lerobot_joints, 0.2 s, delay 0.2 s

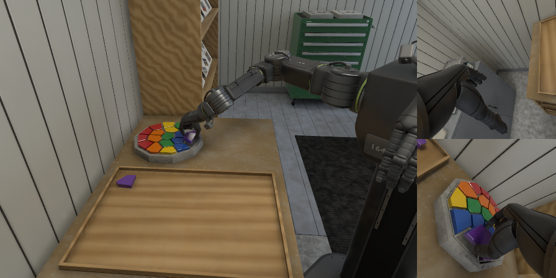R joints 97 113 -109 119 34 -74 74, 314 -620 66, -9 -22 -97, 51 -85 15, 21, tips 13 16 104, 13 61 105, 5 38 53, -9 35 47, -18 35 43. L joints 154 29 -113 120 107 -71 83, 409 43 340, 0 0 -100, -100 0 0, 81, tips 13 10 103, 18 -89 104, 3 -90 105, -11 -90 102, -24 -88 86. Torso joints 663. Base. Camera 838 131 586, -54 -67 -51, -77 64 -1
{"right_j1.pos": 96.6, "right_j2.pos": 113.3, "right_j3.pos": -108.7, "right_j4.pos": 118.8, "right_j5.pos": 33.5, "right_j6.pos": -74.2, "right_j7.pos": 73.9, "right_grip.pos": 26, "right_thumb_x.pos": 12.6, "right_thumb_y.pos": 15.8, "right_thumb_z.pos": 104.5, "right_index_x.pos": 12.6, "right_index_y.pos": 61.0, "right_index_z.pos": 105.1, "right_middle_x.pos": 5.1, "right_middle_y.pos": 37.9, "right_middle_z.pos": 52.6, "right_ring_x.pos": -8.8, "right_ring_y.pos": 35.0, "right_ring_z.pos": 46.9, "right_little_x.pos": -18.3, "right_little_y.pos": 34.9, "right_little_z.pos": 42.9, "left_j1.pos": 154.3, "left_j2.pos": 29.0, "left_j3.pos": -113.4, "left_j4.pos": 120.0, "left_j5.pos": 106.5, "left_j6.pos": -70.6, "left_j7.pos": 83.5, "left_grip.pos": 100, "left_thumb_x.pos": 12.6, "left_thumb_y.pos": 10.4, "left_thumb_z.pos": 103.3, "left_index_x.pos": 17.7, "left_index_y.pos": -89.0, "left_index_z.pos": 104.3, "left_middle_x.pos": 3.3, "left_middle_y.pos": -89.5, "left_middle_z.pos": 105.2, "left_ring_x.pos": -10.5, "left_ring_y.pos": -90.1, "left_ring_z.pos": 102.1, "left_little_x.pos": -23.6, "left_little_y.pos": -87.9, "left_little_z.pos": 85.7, "t1.pos": 663.3, "forward.pos": 0.0, "left.pos": 0.0, "turn_left.pos": 0.0}

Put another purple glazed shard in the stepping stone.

{"right_j1.pos": 95.9, "right_j2.pos": 112.4, "right_j3.pos": -110.4, "right_j4.pos": 118.6, "right_j5.pos": 32.2, "right_j6.pos": -73.4, "right_j7.pos": 75.5, "right_grip.pos": 8, "right_thumb_x.pos": 13.7, "right_thumb_y.pos": 31.1, "right_thumb_z.pos": 101.6, "right_index_x.pos": 13.9, "right_index_y.pos": 46.1, "right_index_z.pos": 101.6, "right_middle_x.pos": 5.1, "right_middle_y.pos": 37.9, "right_middle_z.pos": 52.5, "right_ring_x.pos": -9.0, "right_ring_y.pos": 35.2, "right_ring_z.pos": 46.7, "right_little_x.pos": -18.0, "right_little_y.pos": 34.9, "right_little_z.pos": 42.9, "left_j1.pos": 154.3, "left_j2.pos": 29.0, "left_j3.pos": -113.4, "left_j4.pos": 120.0, "left_j5.pos": 106.5, "left_j6.pos": -70.6, "left_j7.pos": 83.5, "left_grip.pos": 100, "left_thumb_x.pos": 12.6, "left_thumb_y.pos": 10.4, "left_thumb_z.pos": 103.3, "left_index_x.pos": 17.7, "left_index_y.pos": -89.0, "left_index_z.pos": 104.3, "left_middle_x.pos": 3.3, "left_middle_y.pos": -89.5, "left_middle_z.pos": 105.2, "left_ring_x.pos": -10.5, "left_ring_y.pos": -90.1, "left_ring_z.pos": 102.1, "left_little_x.pos": -23.7, "left_little_y.pos": -87.9, "left_little_z.pos": 85.7, "t1.pos": 663.3, "forward.pos": 0.0, "left.pos": -0.2, "turn_left.pos": 0.0}
